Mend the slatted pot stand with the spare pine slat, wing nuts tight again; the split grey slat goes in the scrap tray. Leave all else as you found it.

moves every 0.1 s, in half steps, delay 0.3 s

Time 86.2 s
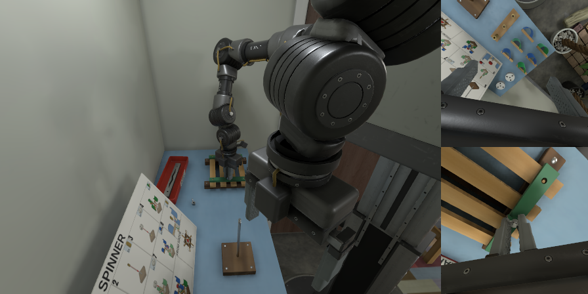C531 R506657442500600500575500434013e508535478 L517566297500600500555500416110e565458273

hold
R501492498
R501472498
R490460492499490502500
R465464473499466502500
R442478458500446500500
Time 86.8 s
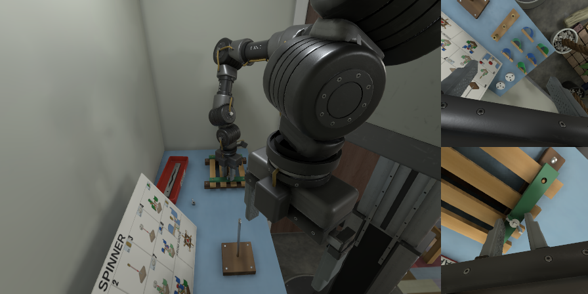C531 R506656442501600500575500433032e508533478 L517566297500600500554500416110e565458273

R427492448501434498500
R422498444501430498500
R420500444500428500500e465538461
R424500445500428500500
R424500443500428500500
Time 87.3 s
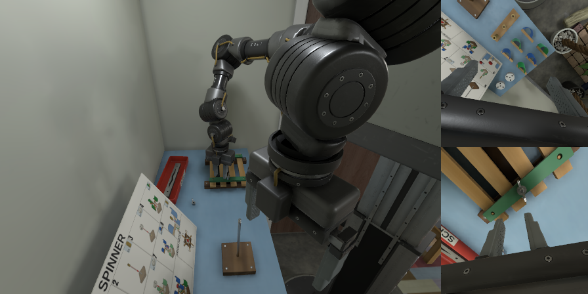C531 R495649434500600500593500463032e505534476 L517566297500600500555500416110e565458273

R430508449502434501500
R442530458501446503500
R459550471499464502500
R481552487500482500500
R496538499
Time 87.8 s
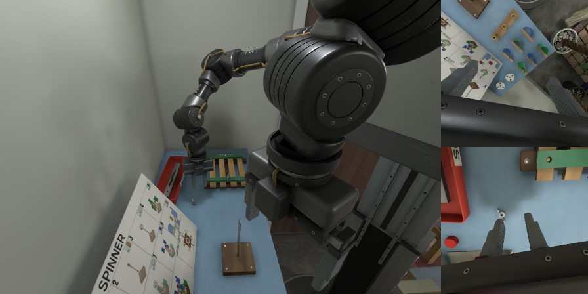C531 R474650419501600500596499528032e496544464 L517566297500600500554500416110e565458273

hold
R502504501
hold
hold
R501518496500504500500
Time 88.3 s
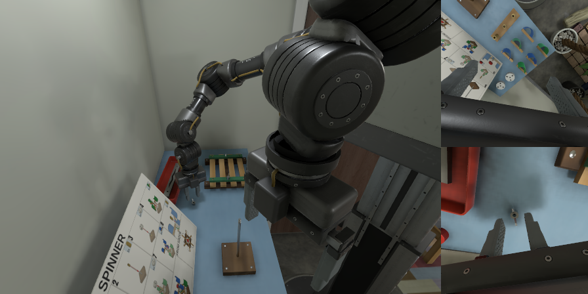C531 R469660416501600500590499544032e493552457 L517566297500600500554500416110e565458273

R501536496500508500500
R501540496
R500532500
R500520500
R500506500
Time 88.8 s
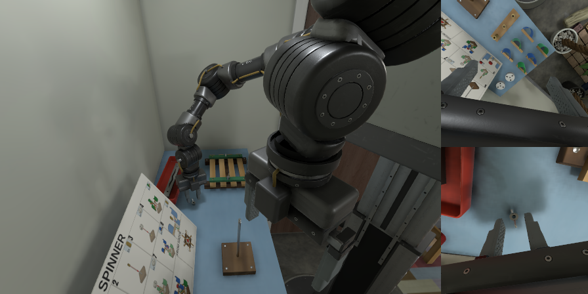C531 R469664415500600500591500541032e493555455 L517566297500600500555500416110e565458273

hold
R500498500500500500468
hold
R500500500
hold
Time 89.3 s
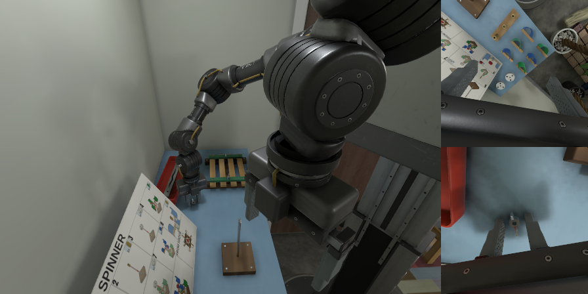C531 R469669415500600500591500540032e494558453 L517566297500600500555500416110e565458273

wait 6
R502500501
hold
R502500501
hold
hold
R500478500
R502450501
R504420506
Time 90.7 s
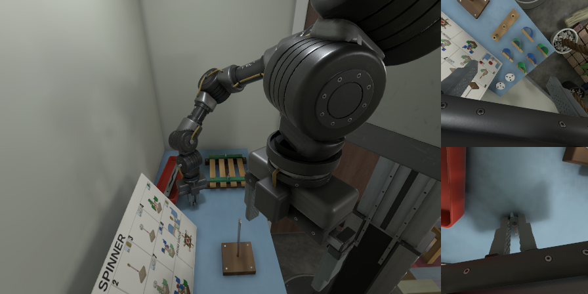C531 R469669415500600500591500540014e494558454 L517566297500600500555500416110e565458273

R509408516
R527434553
R545474587
R553496606
R554500609
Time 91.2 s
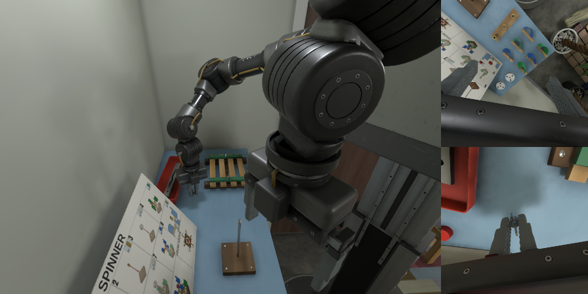C531 R470654417500600500591500540014e494548460 L517566297500600500555500416110e565458273

R554500609
R553500606
R554500604
R554500604
R552500608
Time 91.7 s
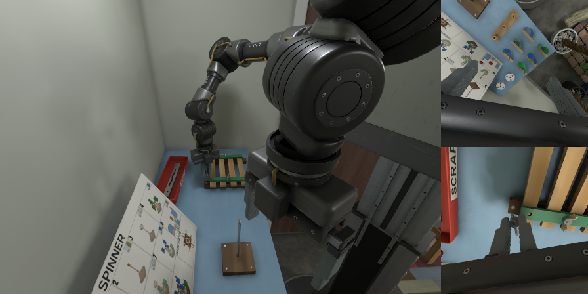C531 R485651446500600500591499540014e507530478 L517566297500600500554500416110e565458273

R552500608
R550500601
R545500591
R532506561
R518514534
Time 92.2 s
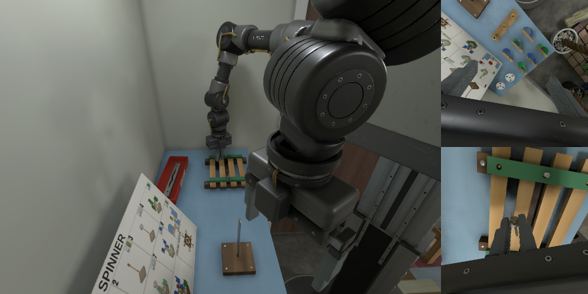C531 R498651472501600500591499541014e511521482 L517566297500600500555500416110e565458273

R508512513
hold
hold
hold
hold
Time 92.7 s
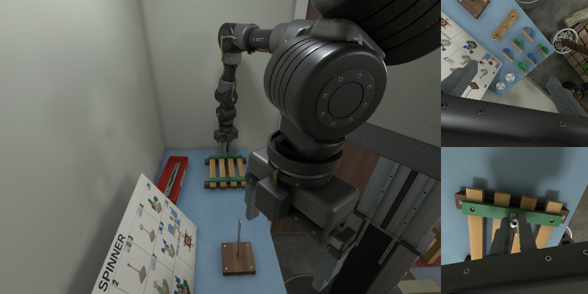C531 R505653487500600500591500541014e512521482 L517566297500600500555500416110e565458273

hold
R498502499
R496504499
R496506499
R498508499
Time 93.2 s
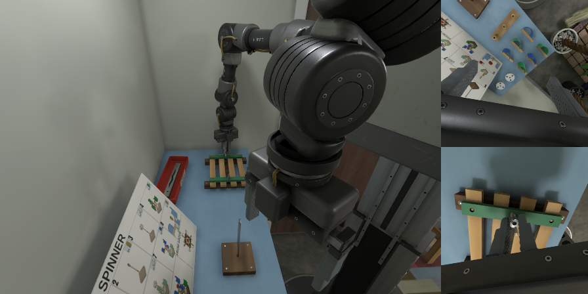C531 R505653487500600500591500540014e512521482 L517566297500600500555500416110e565458273

R500510500
R500510500
R500510500
hold
R501502498499500502500
